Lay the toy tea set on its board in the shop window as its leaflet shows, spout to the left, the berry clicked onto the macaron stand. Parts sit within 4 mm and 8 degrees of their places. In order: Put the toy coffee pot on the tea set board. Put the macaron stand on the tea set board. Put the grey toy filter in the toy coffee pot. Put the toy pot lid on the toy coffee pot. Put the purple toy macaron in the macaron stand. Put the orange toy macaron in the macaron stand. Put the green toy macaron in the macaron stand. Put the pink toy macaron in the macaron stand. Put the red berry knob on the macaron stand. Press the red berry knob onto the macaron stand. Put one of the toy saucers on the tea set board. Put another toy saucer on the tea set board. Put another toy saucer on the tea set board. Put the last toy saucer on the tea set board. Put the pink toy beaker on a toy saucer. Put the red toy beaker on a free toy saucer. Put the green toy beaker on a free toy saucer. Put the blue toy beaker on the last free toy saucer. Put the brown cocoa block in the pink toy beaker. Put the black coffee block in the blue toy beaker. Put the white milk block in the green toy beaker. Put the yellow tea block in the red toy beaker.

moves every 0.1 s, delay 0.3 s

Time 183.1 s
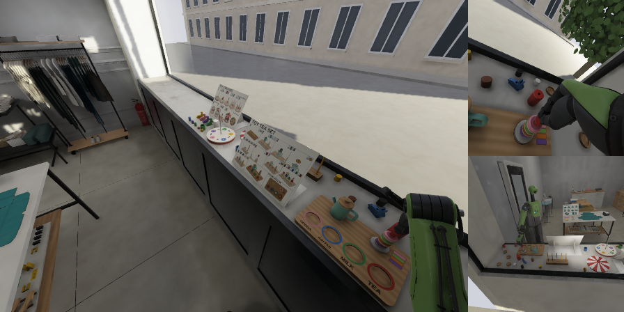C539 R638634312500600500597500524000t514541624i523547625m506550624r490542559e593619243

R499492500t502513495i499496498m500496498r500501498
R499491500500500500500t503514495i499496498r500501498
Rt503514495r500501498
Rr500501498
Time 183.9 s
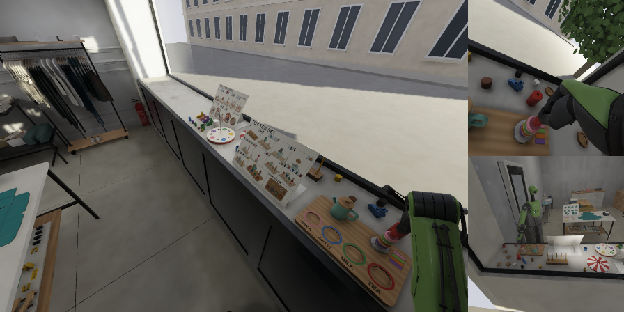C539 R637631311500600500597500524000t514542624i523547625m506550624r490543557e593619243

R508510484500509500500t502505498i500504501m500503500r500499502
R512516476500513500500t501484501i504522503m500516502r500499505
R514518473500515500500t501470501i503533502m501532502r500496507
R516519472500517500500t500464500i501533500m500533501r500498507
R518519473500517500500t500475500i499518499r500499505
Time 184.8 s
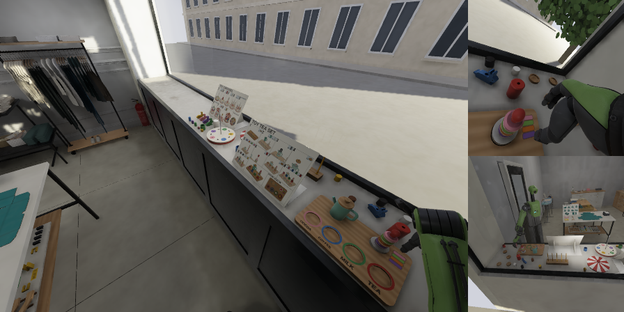C539 R645641298500600500600500495059t515509624i525582627m507585626r490540565e596619233

R547516492500505500500
R545515492
R540512493500499499500
R533510494501498499500
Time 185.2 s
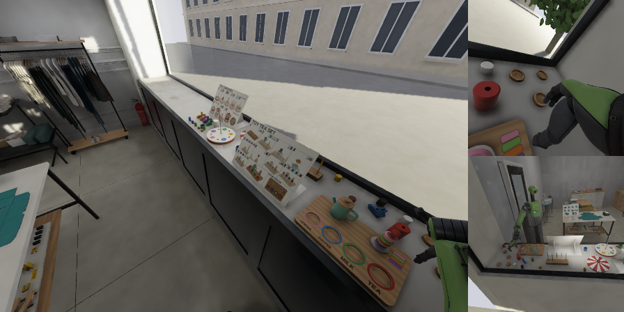C539 R663650291499600500597501475068t515505625i524588626m506588625r490540566e601613235

R524507496501497499500
R516505497500497499500
R509502499
R504500500
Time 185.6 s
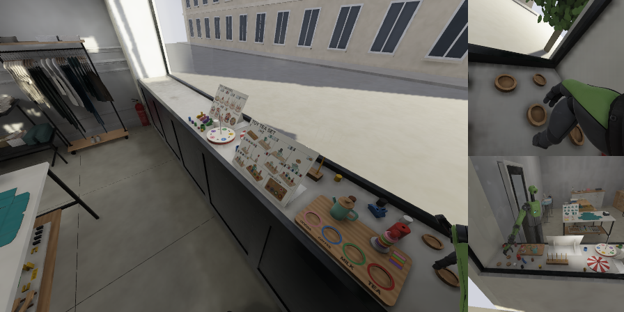C539 R679656288499600500597501476068t515505625i524588626m506588625r490540566e604608239

hold
hold
hold
hold
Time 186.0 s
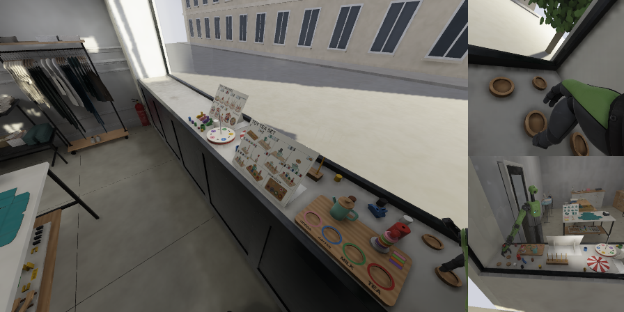C539 R682657288500600500598500478068t515505625i524588626m506588625r490540566e605607240

R500511500500498500500
R500521500500496500500
R500523500500495500500
R500517500500496500500
R499510500
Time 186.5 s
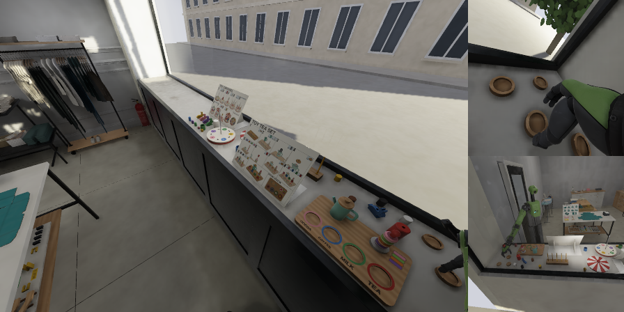C539 R683659288500600500598500480068t515505625i524588626m506588625r490540566e605607240

R499504500500499500500
hold
R500500500
hold
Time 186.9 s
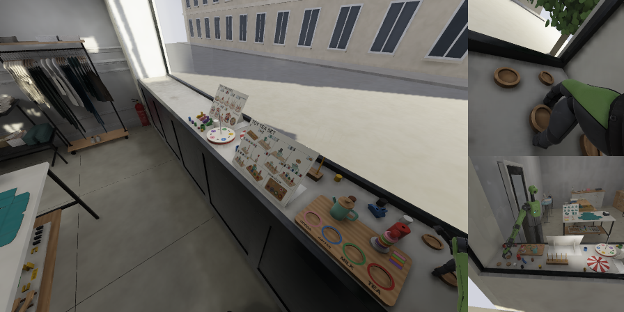C539 R682666288500600500599500484068t515505625i524588626m506588625r490540566e603608241

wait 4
R500499500
hold
hold
Rt500505500i500496500m500495500
hold
Rt500505500m500495500
Rt500504500i500496500m500495500
Rt500504500i500496500m500495500
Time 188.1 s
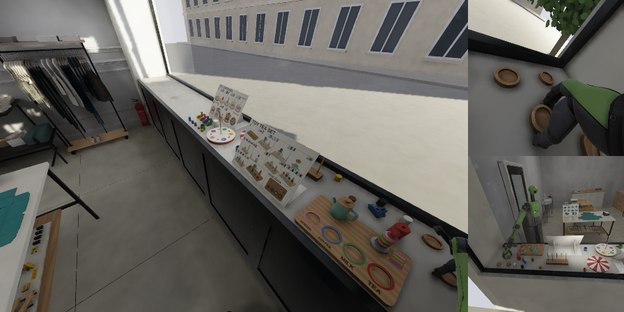C539 R683666288500600500599500485066t515506625i524588626m506587625r490540566e603608241

Rt500504500i500496500m500495500
Rt500499500i500496500m500501500
Ri500495500m500501500
Rt500502500i500499500m500498500
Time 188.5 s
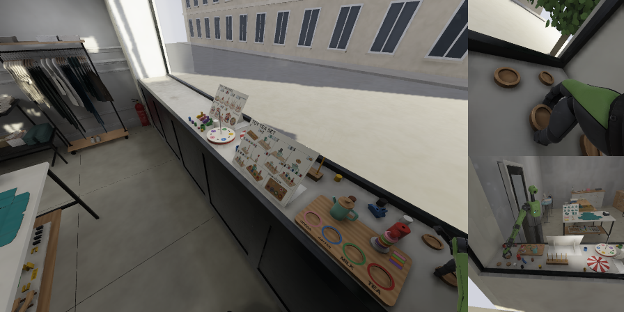C539 R683666288500600500599500485055t515511625i524581626m506580625r490540566e603608241

Rt501509499i499498499m500495499r500500499
Rt501516498i499496499m500493498r500500497
Rt501516498i499494499m500493498
R497495501500501500500t500515498i500492499m500491498r500500497
R494488501500503499500r500500497
R485484501500505499500
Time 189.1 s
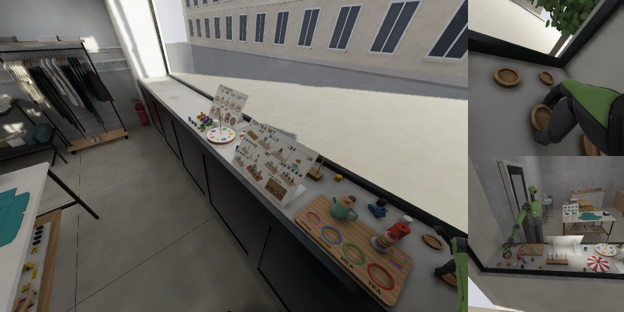C539 R683666287500600500599500485052t515513624i524580625m506580625r490540564e603608241

R471484502500505500500r500500497
R458486504500504500500
R450488505500501500500r500501497
R445490506500497501500
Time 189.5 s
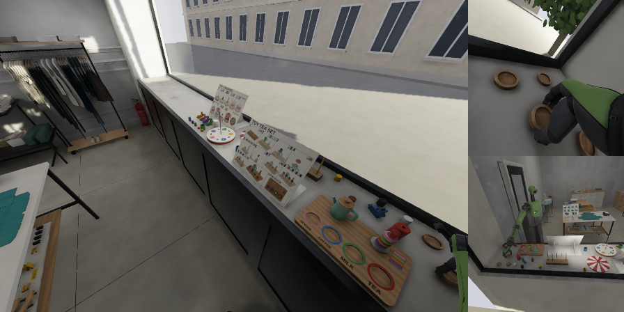C539 R678661288501600500598499480052t515513624i524579625m506579625r490540561e602611237

R444491506500493501500
R444491506499489501500r500501499
R444491507499485501500
R446491507500483501500
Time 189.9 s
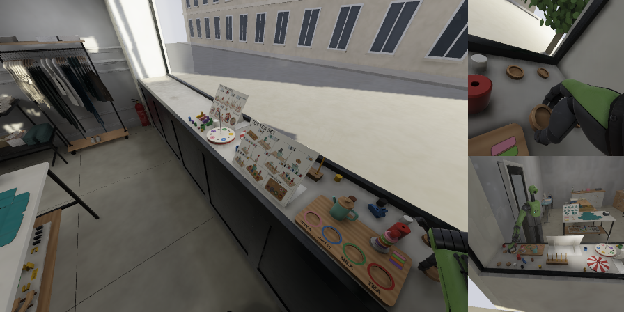C539 R661656289501600500598499479052t515513624i524579625m506579625r490541558e598617230

R449492507500482501500r500501499
R453493506500482501500
R456494506499482501500
R458494506499481501500
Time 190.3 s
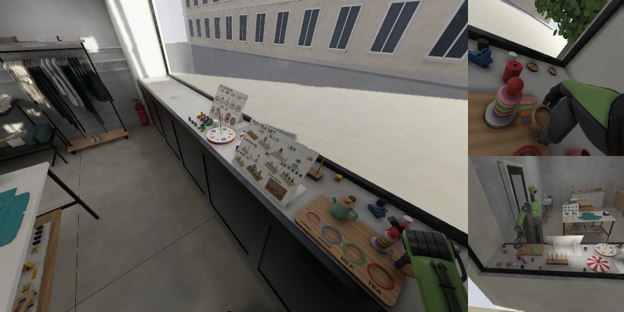C539 R639652291501600500600499498052t515513624i524579625m506579625r490542557e592624223

R460494507500481500500
R464496508500482500500
R467498512500482501500
R471500518500482501500
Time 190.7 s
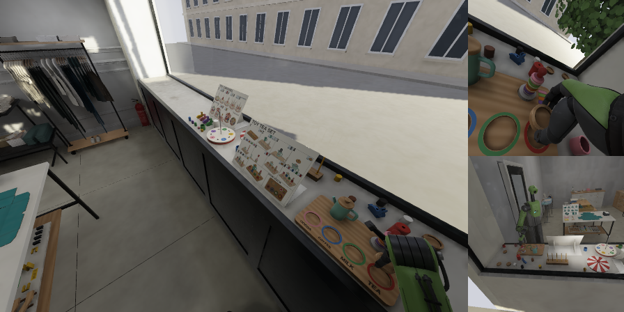C539 R620649293501600500597500524052t515513624i524579625m506579625r490543556e586629219

R475503524500481500500
R478505529500481500500
R480507533500482500500
R480508536500482500500
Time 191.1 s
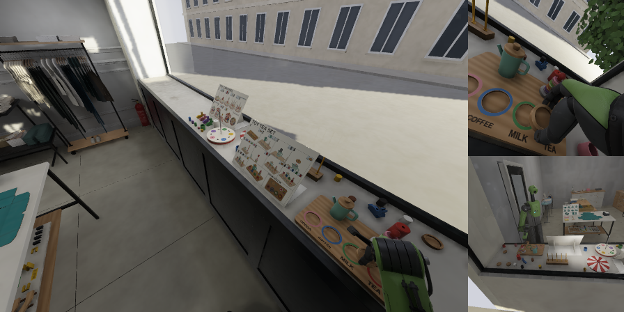C539 R607648298500600500587500548052t515513624i524579625m506579625r490543556e578633220

R479509539500482500500
R478510542500482500500
R477510545500483500500
R477509543501484500500
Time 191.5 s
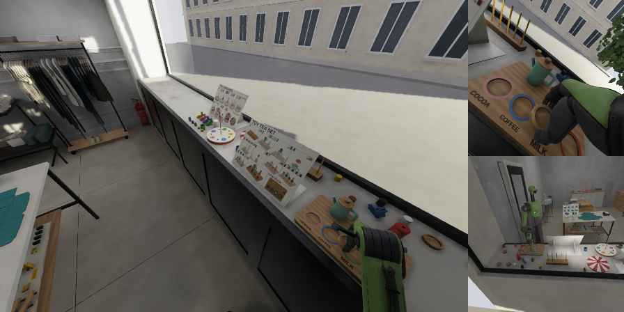C539 R598651313500600500569500572052t515513624i524579625m506579625r490543556e566637233

R480508538501487500500
R484507530501490500500
R488505522500493500500
R493503513500496500500
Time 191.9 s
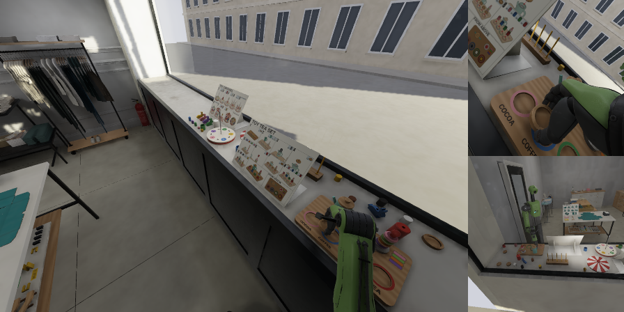C539 R590654328500600500552500586052t515513624i524579625m506579625r490543556e559637243

R496501507500498500500
hold
hold
R500500500501500500500
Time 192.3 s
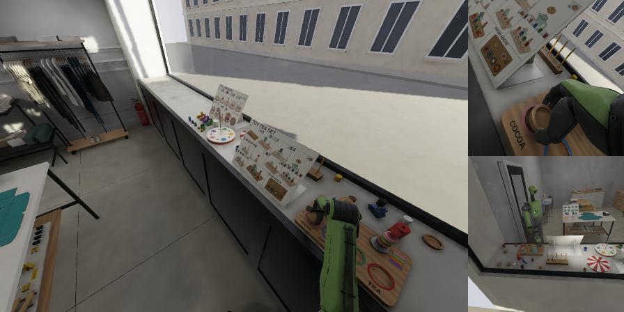C539 R585657338500600500542500591052t515513624i524579625m506579625r490543556e555635251

R500500500
hold
R500502500
R500507500
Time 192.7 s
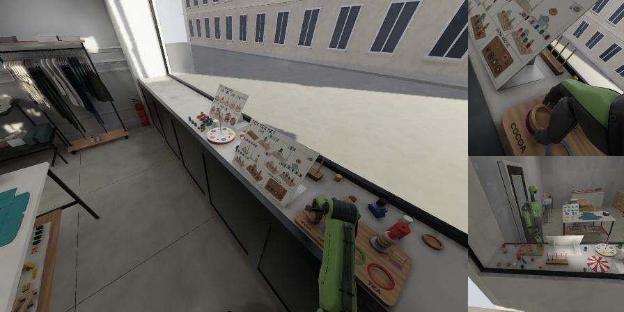C539 R585657339500600500541500591052t515513624i524579625m506579625r490543556e555635252

R500510500
R500510500
R500507500t501515499i499493500
R500504500
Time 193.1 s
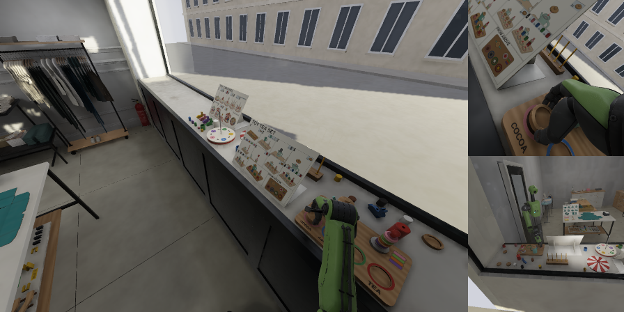C539 R585659339500600500541500591052t515513624i524579625m506579625r490543556e555635251

hold
hold
Rt501512499i499495499m500494499
Rt500504500i500498500m500498500
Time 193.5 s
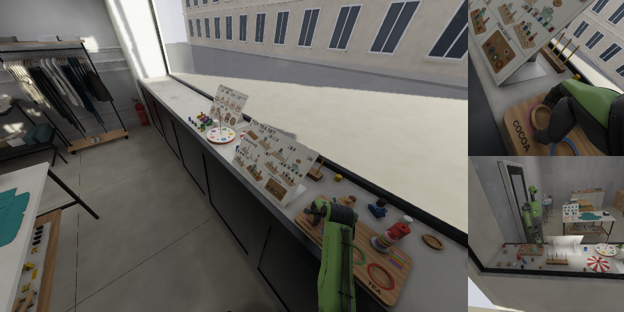C539 R585661339500600500541500591052t515512624i524579626m506579625r490543556e554635250

Rt500499500i500501500m500501500
R500499500t500498500i500502500m500502500
Rt500497500i500503500m500503500
Rt500496500i500504500m500504500
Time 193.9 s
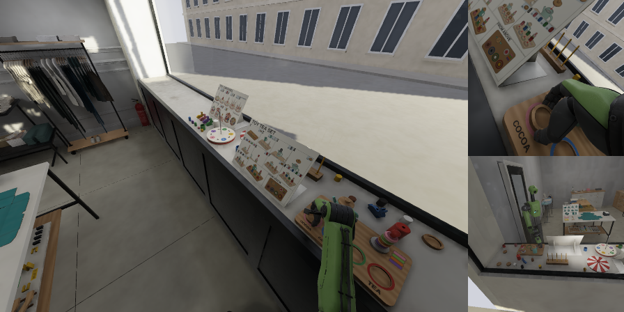C539 R585661339500600500541500591053t515512625i524580626m506580625r490543556e554635250

Rt500495500i500507500m500506500r500498504
Ri500505500m500505500r500499505
Rt500498500r500499505
Rr500499506
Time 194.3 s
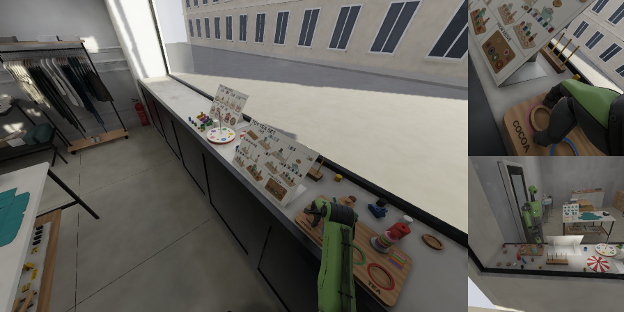C539 R585661339500600500541500591061t515508625i524584626m506583625r490543556e554635250

Rm500501500
Rr500499504
R500498500
R500491500
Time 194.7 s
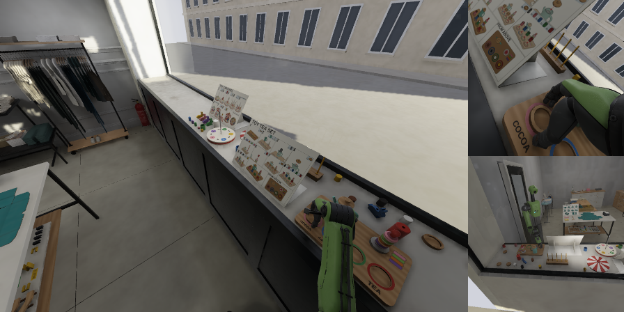C539 R585661339500600500541500591067t515505625i524588626m506587625r490541563e554635250

R500481500
R500468500499500500500
R501458500499501500500
R505450498500503500500
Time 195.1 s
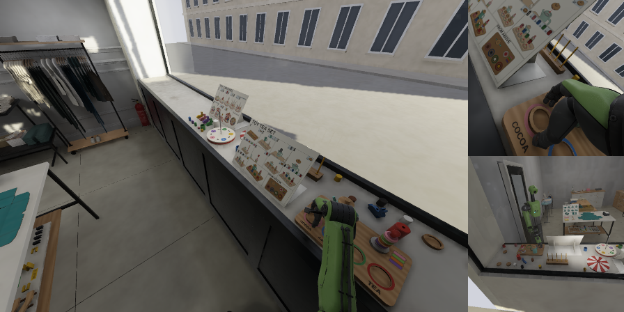C539 R585659339500600500541499591068t515505625i524588626m506588625r490540566e554635251

R510450495500506500500
R522459490500511500500
R533473485499515500500
R539483482499518500500
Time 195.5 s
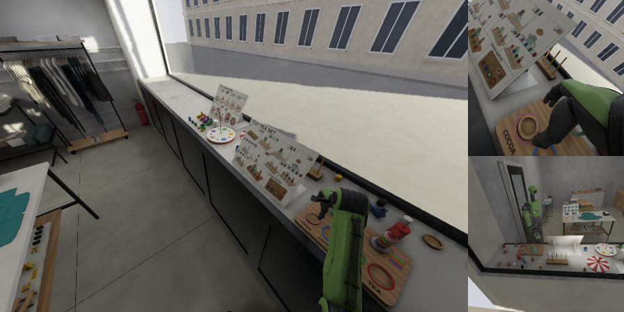C539 R586641338500600500544499590068t515505625i524588626m506588625r490540566e558632256

R540488482500519500500
R540490482500519500500
R539491482500518500500
R539491482500518500500
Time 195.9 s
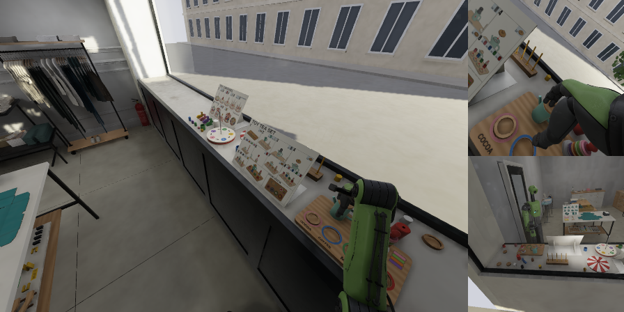C539 R601629332500600500565500576068t515505625i524588626m506588625r490540566e571627257

R539491482500518500500
R540493481500518500500
R540496481499518500500
R541500481500518500500
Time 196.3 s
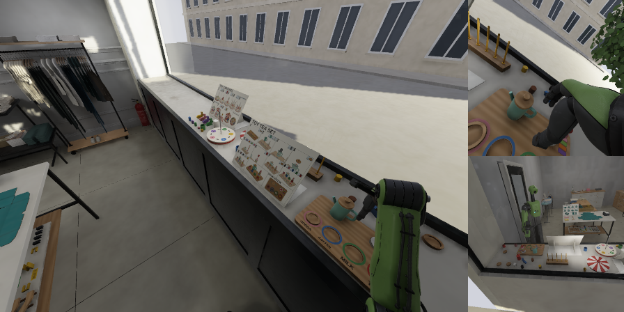C539 R617626324500600500583500556068t515505625i524588626m506588625r490540566e583622253

R542503481500518499500
R543507480500518499500
R545509479500519500500
R546511478500519500500
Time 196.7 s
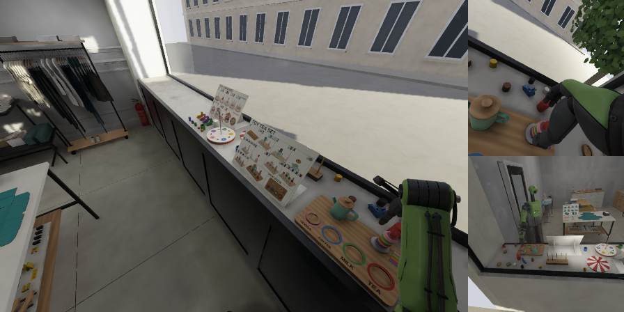C539 R632625318500600500593500536068t515505625i524588626m506588625r490540566e590618250

R548512477500518499500
R548514477500516499500
R546518478500514499500
R535530483500508499500
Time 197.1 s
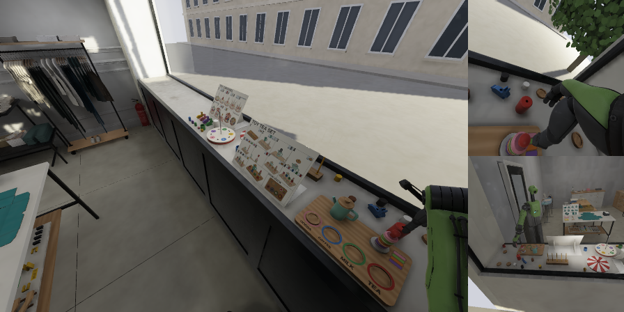C539 R653630308499600500600501507068t515505625i524588626m506588625r490540566e599612245

R522542488
R509545494500498499500
R502541498500496500500
R499531500500496500500
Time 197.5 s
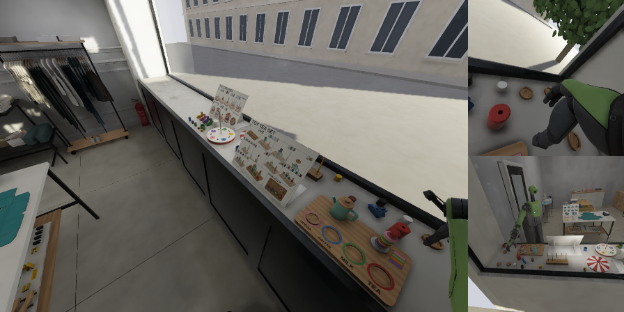C539 R668642301500600500600500494068t515505625i524588626m506588625r490540566e602609243

R499521500500497500500
R499511500
hold
hold
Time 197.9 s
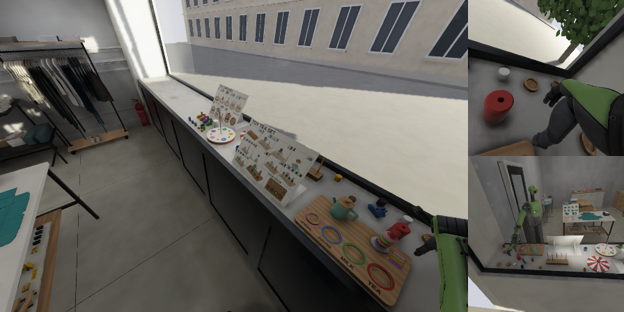C539 R669655301500600500600500498068t515505625i524588626m506588625r490540566e600612241

hold
B504500498
B514500493
B529500487
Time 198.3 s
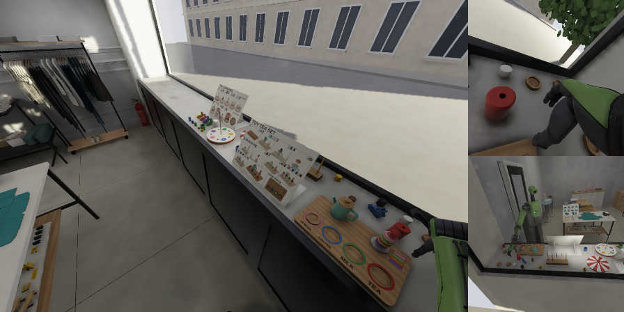C539 R669656301500600500600500499068t515505625i524588626m506588625r490540566e599613241

B544499480
B555499475
R502502502 B560499473
R501501500 B561499473
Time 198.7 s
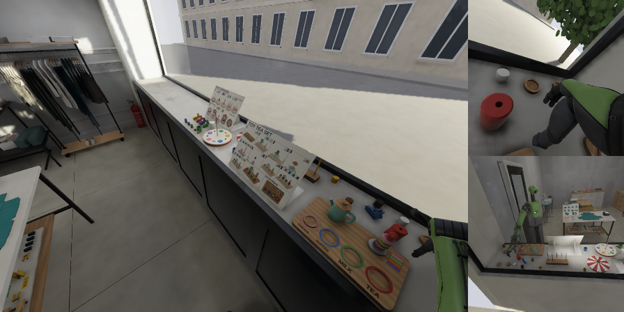C538 R669656301500600500600500499068t515505625i524588626m506588625r490540566e599613241

B556499473
B547499477
B534499484
R499498499 B519500492
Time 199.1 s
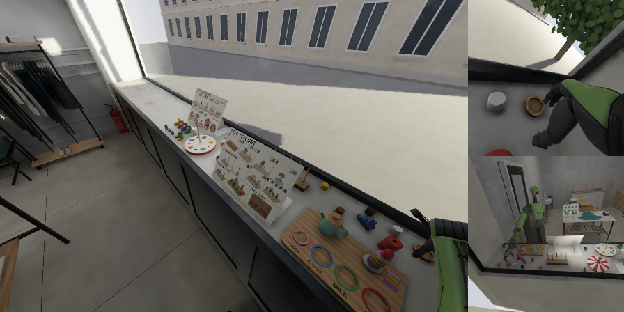C539 R669657300500600499600500499068t515505625i524588626m506588625r490540566e599613240

hold
hold
R498498497
hold
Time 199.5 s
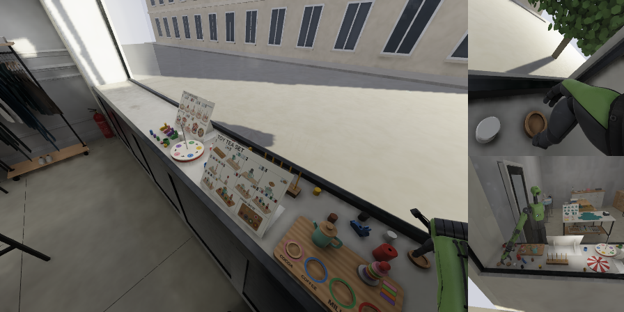C539 R668657300499600499600501499068t515505625i524588626m506588625r490540566e599613240

hold
hold
hold
R499501499
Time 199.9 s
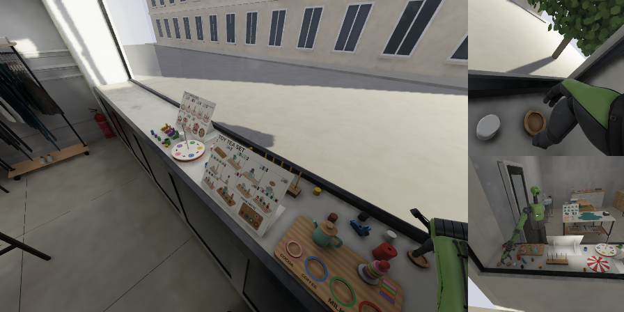C539 R669657301500600500600500499068t515505625i524588626m506588625r490540566e599613241

R500510500500498500500
R500520501500497500500
R500522501500496500500
R500517500500497499500
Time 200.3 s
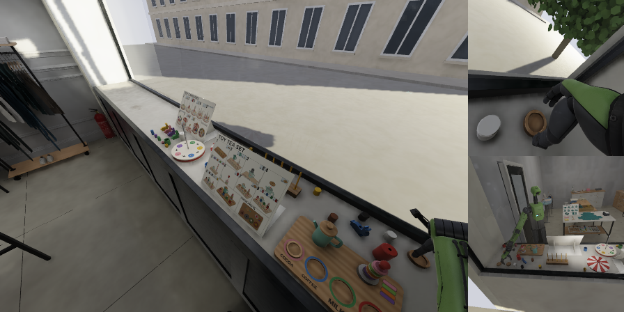C539 R669657301500600500600500499068t515505625i524588626m506588625r490540566e600613241

R500509499500498499500
R500504500
R500501500500500500500
hold
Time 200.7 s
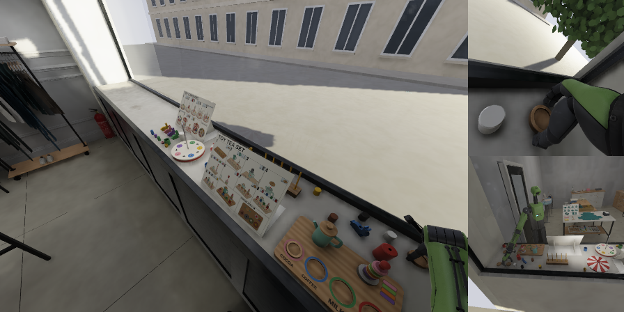C539 R669665301500600500600500504068t515505625i524588626m506588625r490540566e598615241

hold
R500500500t500504500i500496500m500495500
hold
Rt500504500i500496500m500495500
Rt500504500i500496500m500495500
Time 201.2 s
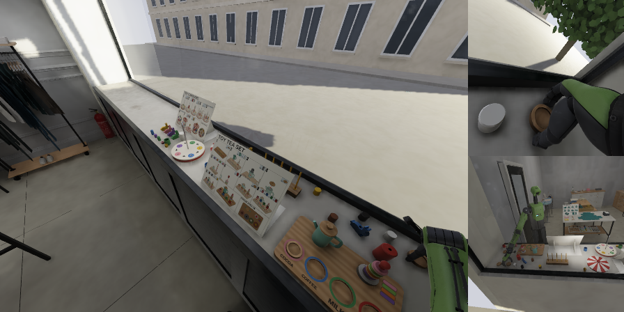C539 R669665301500600500600500504068t515505625i524588626m506588625r490540566e598615241

Rt500504500i500496500m500495500
Rt500504500i500495500m500495500
Rt500499500i500495500m500499500
Ri500495500m500501500
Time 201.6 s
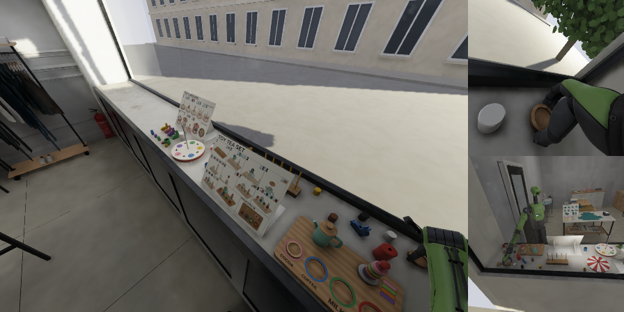C539 R669665301500600500600500504058t515509625i524583626m506582625r490540566e598615241

Rt500505500i499498500m500498500
Rt501513499i499497499m500495499r500500497
Rt501518498i499495499m500492498
Rt501515498r500500497
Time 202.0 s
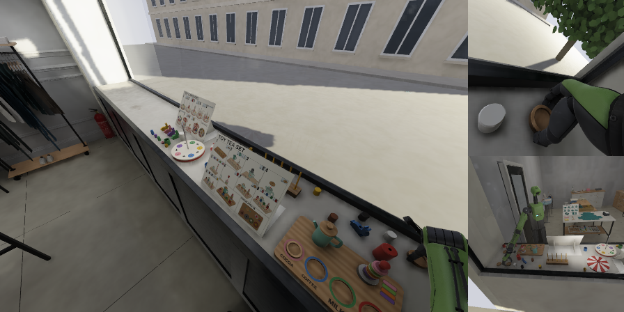C539 R669665301500600500600500504055t515509625i524578626m506580625r490540566e598615241

R499495500500501500500t501515498i499491499m500492498r500500497
R497487500500502500500r500500497
R491478498500504500500
R481470496500506500500r500500497
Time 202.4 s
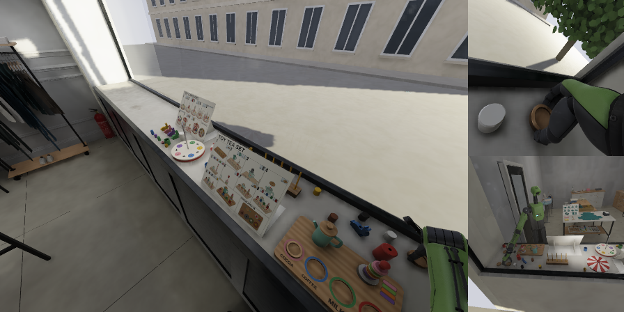C539 R669665301500600500600500504052t515512624i524579625m506579625r490540563e598615241

R469467494500506500500
R459467493500504500500
R453470493t500515498r500501498
R450472495500498501500
